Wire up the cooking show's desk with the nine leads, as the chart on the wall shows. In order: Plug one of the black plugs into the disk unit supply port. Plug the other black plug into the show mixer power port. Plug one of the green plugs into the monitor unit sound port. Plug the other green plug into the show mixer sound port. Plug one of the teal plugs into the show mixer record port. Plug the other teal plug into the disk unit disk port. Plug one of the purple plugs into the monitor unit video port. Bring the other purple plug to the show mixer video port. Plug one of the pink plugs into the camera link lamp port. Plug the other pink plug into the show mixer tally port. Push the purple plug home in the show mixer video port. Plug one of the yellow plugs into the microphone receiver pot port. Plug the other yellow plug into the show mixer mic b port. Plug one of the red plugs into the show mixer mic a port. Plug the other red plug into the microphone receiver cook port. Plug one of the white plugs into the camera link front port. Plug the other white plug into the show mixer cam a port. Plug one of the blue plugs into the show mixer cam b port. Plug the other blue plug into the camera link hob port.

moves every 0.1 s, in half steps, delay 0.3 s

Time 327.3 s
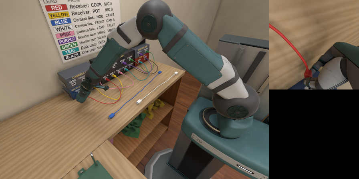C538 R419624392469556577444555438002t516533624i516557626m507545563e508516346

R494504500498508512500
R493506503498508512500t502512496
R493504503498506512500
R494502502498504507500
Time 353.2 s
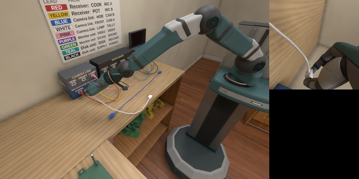C538 R435600375434556549440500420005t515533624i515562625m507544564e560522381

R472546582499512496500
R468538562499510498500
R467518543500506500500
R479504523
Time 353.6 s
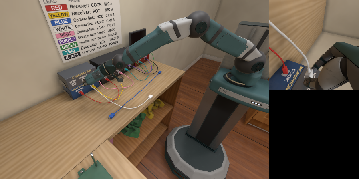C538 R428602396441559556432501427005t515533624i515562625m507545563e557527388

hold
hold
hold
R494504502501500504500
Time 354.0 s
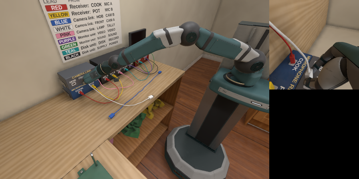C538 R423606404444559558429502430005t515533624i515562625m507545563e552537392

R490508506502500506500
R491508506
hold
R496498501
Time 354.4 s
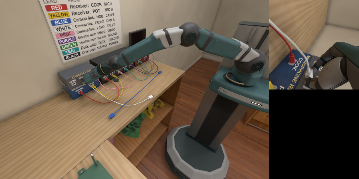C538 R422607405443558558429501430005t515533624i515562625m507545563e552537392

R495498504
R495500504501500502500
R497500503503500503500
R499500503508496510500
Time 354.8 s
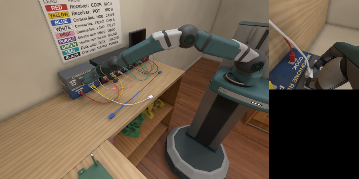C538 R421607405442557558429500430005t515533624i515562625m507545563e551540392

R500502504513494516500
R501502504516494519500
R501502504517494521500
R501500504517496521500
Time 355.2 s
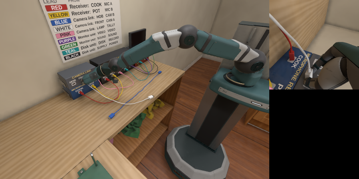C538 R420607406439552560430500428005t516533624i515562625m507545563e551540393

R500500504514496518500t498511497
R499500503509498512500
hold
hold
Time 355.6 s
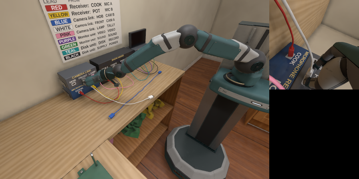C538 R421607406430535562433498426005t516533624i515562625m507545563e551540393

hold
R496500506t501520493i504480493
R493498509t503530488i506471487
R492496512500502500500t503531486i505470485
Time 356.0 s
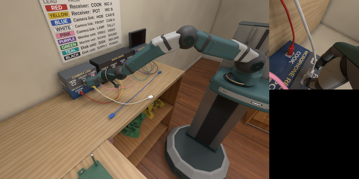C538 R421607407428531562434498425006t515532624i515562625m507545563e551540393

R490498513
R490500517i506470486
R490500519500502500500
R488502520
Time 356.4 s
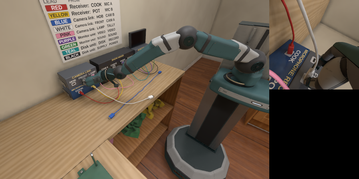C538 R420606407429531563434498425004t516533624i516561625m507545563e551541393

R488504518
R489502515
R488504513
R488502513
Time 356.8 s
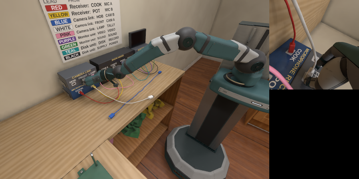C538 R419607408429531563433498426004t516534624i515562625m507545563e551542393

R487500511
R494500507
R501500504
R501500504
R501500502500500500500
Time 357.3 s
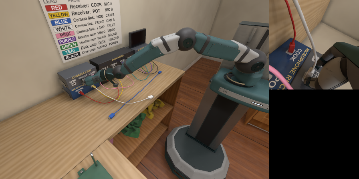C538 R419607408429531563433498426004t516533624i515561625m507545563e550543393

hold
hold
Rt502516495i503484495
Rt501500500i500499500
Rt500498500i500502500
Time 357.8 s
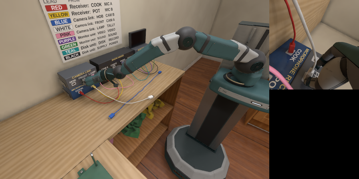C538 R419607408429531563433498426004t516533624i515562625m507545563e551542393

Rt500496500i500504500
R499500503t500493500i500506500m500500502
Rt500493500i500506500m500497504
Ri500502500m500500506
Rt500499500m499500506
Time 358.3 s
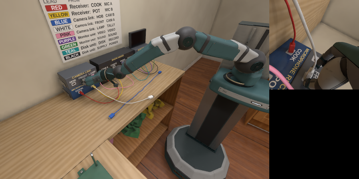C538 R419607408429531563433498426010t516530624i515566626m507545563e551542393

R510496492m499501506
R525488477500498500500m500500502
R545476461500494500500m500500502
R559470449500494500500t499500500m500500502
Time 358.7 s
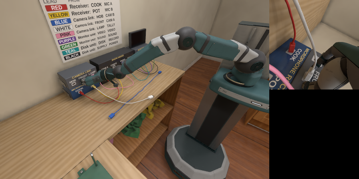C538 R419607408429531563433498426017t516524624i515569626m506543570e551542393

R559470449500494500500
R547478460500494500500
R529488476
R513496490
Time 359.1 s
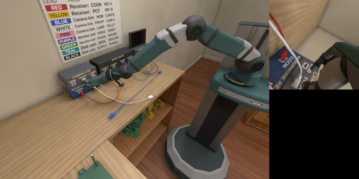C538 R429602399426531560436498423016t515525624i516569626m506543573e555531390

hold
hold
B499500500
B491500500
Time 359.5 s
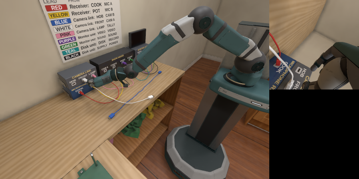C538 R435599395425531558438498421016t515525624i516569626m506543574e559523388

B480500501
R503496503500500500500 B474500501
B480500501
hold
hold
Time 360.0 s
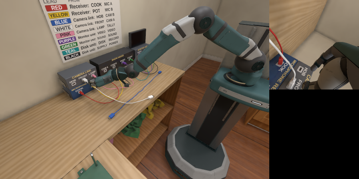C538 R437600397425531558438498421016t515525624i516569626m506543574e562523391

hold
hold
hold
hold
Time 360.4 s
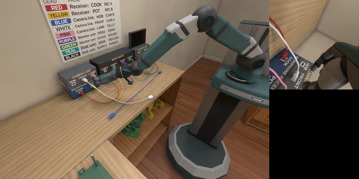C538 R441599400425531558439498421016t515525624i516569626m506543574e565523395

R520500501480506497500t500497500i499502500
R540496504460512496500
R557492503442518495500i500502500
R568496503430522491500
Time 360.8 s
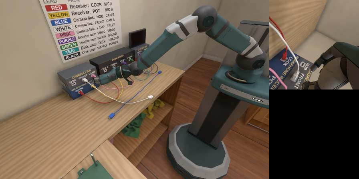C538 R441599401425531558438498421016t515525624i516569626m506543574e565523395

R575498505424526491500
R576498507422528494500
R575498509424530493500
R575500509424530493500
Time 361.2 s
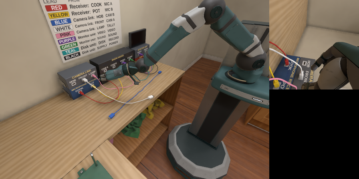C538 R452599401433556549429472436020t515522624i515571626m506543574e571514396

R575502509425532495500
R576502509425532495500
R576502509425534495500
R577504510428536496500
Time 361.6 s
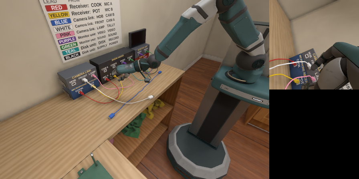C538 R469600401444580523417449476020t515522624i515572626m506543574e580505397

R577506510428536496500
R576506509428536498500
R578510508428538498500
R578520506429538500500
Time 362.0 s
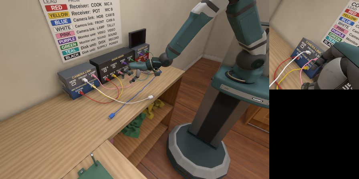C538 R486601401448585489416452526020t515522624i515572626m506543574e588498399

R569554505437534499500
R558586505448528499500
R538590504463520499500
R522570502480512499500
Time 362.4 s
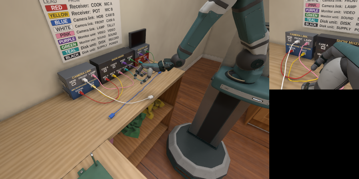C538 R503602402441571462429478567020t515522624i515572626m506543574e593494400

R511540500491504499500
hold
R500502500500500500500
hold
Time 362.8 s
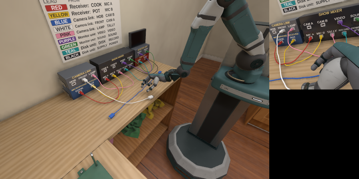C538 R511619402435559453441499581020t515522624i515572626m506543574e581504402

R502500499
R510506498
R517512495
R527518492
R533524491500498500500
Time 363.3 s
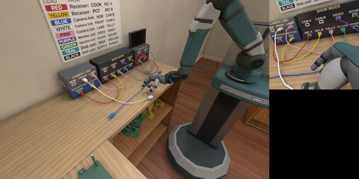C538 R512621402434559453442500581020t515522624i515572626m506543574e579505403

R529532493
R521536494
R511532496
R503526497
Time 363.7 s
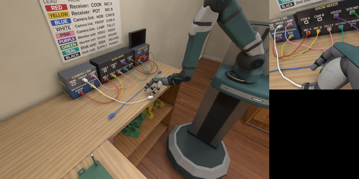C538 R517624400435559452441500581020t515522624i515572626m506543574e577508403

hold
R500504500t500505500i499494500
hold
Rt500505500i500494500
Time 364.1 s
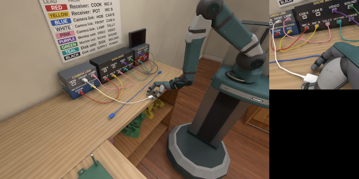C538 R520631400435559452441500581020t515522624i515572626m506543574e571515403

Rt500504500i501493500
Rt500504500i501493500
Rt500504500i500493500
Rt500501500i500497499
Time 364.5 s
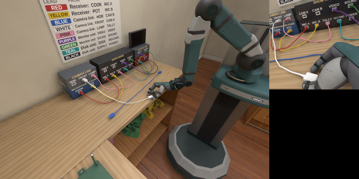C538 R520632400435559452441500581013t515526624i515566626m506543574e571515403

Rt500502499i500497498m500500499
R500500500502498499500m500500498
R496500500509494490500m500500497
R489498500516490481500i500498500
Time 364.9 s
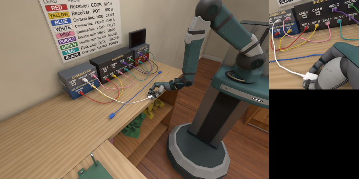C538 R520632400435559452441500581008t515528625i515561626m506543574e571515403

R484494498523482472500
R480494499530476467500
R480494499533470468500
R482494498533468470500
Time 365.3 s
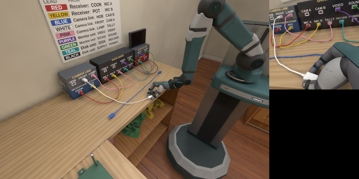C538 R519632400441566453437500578009t515528624i515561625m506544571e574512403

R481496497533464474500
R481496497532462477500
R483496496533460481500
R485498495533458485500
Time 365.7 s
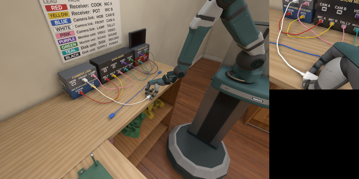C538 R516631400468587462423499563009t516528624i515561626m506544571e582503401

R488498496532458488500
R488498496531458490500
R489500494532456494500
R491500493531454496500
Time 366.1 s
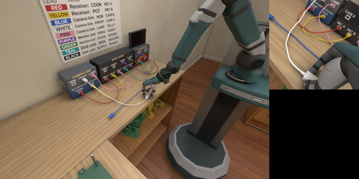C538 R514631399491597478407499538009t515528624i515561626m506544571e584501400

R491500493532456498500
R491500493530456501500
R493500494532456505500
R497500493533456507500
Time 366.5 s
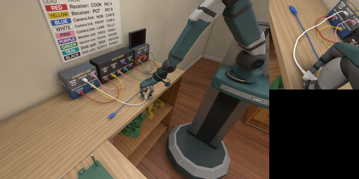C538 R512631399499600501400499505009t515528624i515561626m506544571e584501399

R500502494532458509500
R502502495533458513500
R505504496534460517500
R507504495533462519500
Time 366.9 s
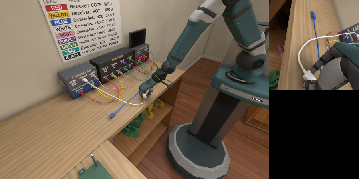C538 R510631399493597523404500472009t515528624i515561626m506544571e583502397

R507504495533466524500
R507506495534468527500
R507508497535470529500
R506508498534474532500
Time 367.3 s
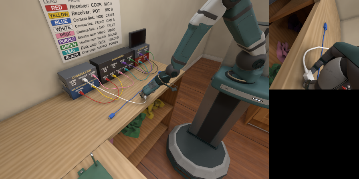C538 R510631399472587542416500445009t515528624i515561626m506544571e582503395

R506506498528480528500
R504504499519488521500
R503502501511494511500
R501502502504498505500
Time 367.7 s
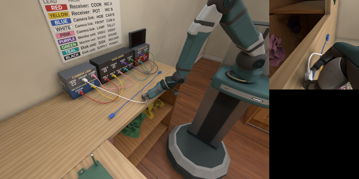C538 R510632399445565552431500428009t515528624i515561626m506544571e576508394

R500500500
hold
hold
hold
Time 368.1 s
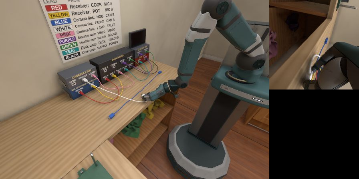C538 R511632399436554555435500424009t515528624i515561626m506544571e573512394

Rt500504499i501496498
R500496500t500508498i502492497m500500498
R497478503t500512497i502489496m500500497
R488458509500502500500m500500497
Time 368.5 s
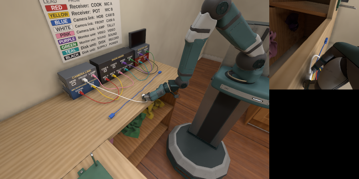C538 R511632399436554554435500424009t515528624i515561626m506544571e573512394

R467450526500506500500m500500497
R444454543500510500500m500500497
R432460552500512500500t502511497m500500497
R429462556500512500500
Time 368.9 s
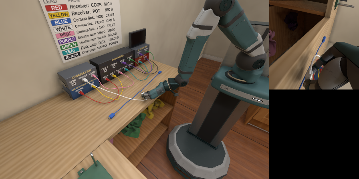C538 R509627399436554555435500424007t514529624i516560625m506544568e576508394

R432462557500510500500m500501498
R433464554500510500500
R444472543500508500500
R461480532
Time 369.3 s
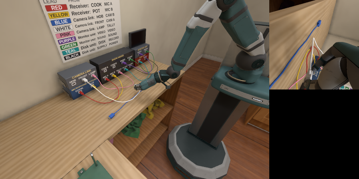C538 R496618410441554559429500430007t514530624i516560625m506544565e580505399

R481488516500502500500
hold
hold
hold
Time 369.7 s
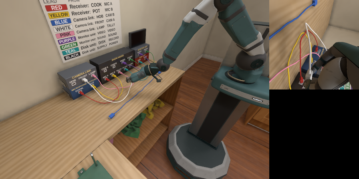C538 R484612419444555563425500434007t514530624i516560625m506545564e580505402

Rt503511497i501490497m500500499 B497500500
B488500500
B473500500
B459500500
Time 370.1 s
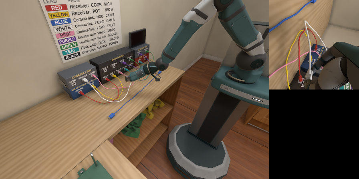C538 R484612420445555563425500434007t514530624i516560625m506545563e580505402

B449500499
B444500499
B444500499
B450500500
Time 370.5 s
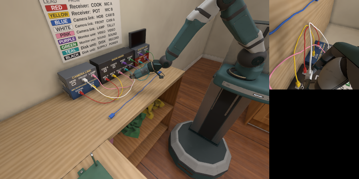C538 R492612430445555563425500434007t515530624i516560625m507545563e587505410

B460500500
B474500500
hold
hold
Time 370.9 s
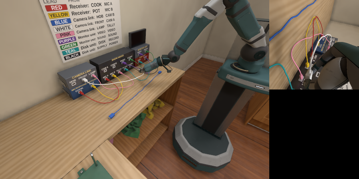C538 R508611447445555563425500434007t516530624i516560625m507545563e602505427

hold
hold
hold
hold
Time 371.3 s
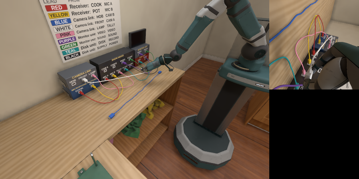C538 R510612450445555563425500434007t516530624i516560625m507545563e607505432

hold
R483484494
R460472486499498498500
R435476476497496497500
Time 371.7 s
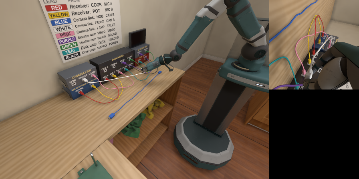C538 R510612450445555563425500434007t516530624i516560625m507545563e607505432

R415488469497494497500
R405494466497494497500t500510498
R406498464497494497500
R407498461497494497500
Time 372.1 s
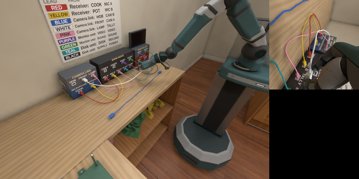C538 R500607447444556561426500433007t516530624i516560625m507545563e606506431

R406498462497494497500
R404500463497496497500
R403500461497496497500
R404504465497496497500
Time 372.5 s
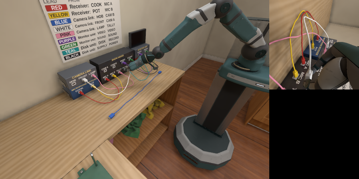C538 R480607440444559558429501430008t515529624i516560625m507545563e597515429

R409506471497498497500
R428506492
R451504513501502502500
R475500514
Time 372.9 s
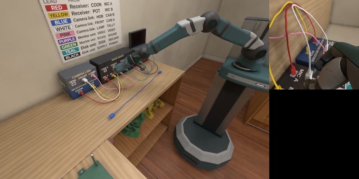C538 R459608434445562555430502428008t515529624i516560625m507545563e587531426

hold
hold
hold
hold
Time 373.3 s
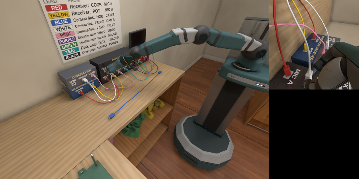C538 R450608435445563556430502429008t515529624i516560625m507545563e582547427

R500502500504498505500
R498506501511494511500
R497508499513492512500
R497508499513494512500
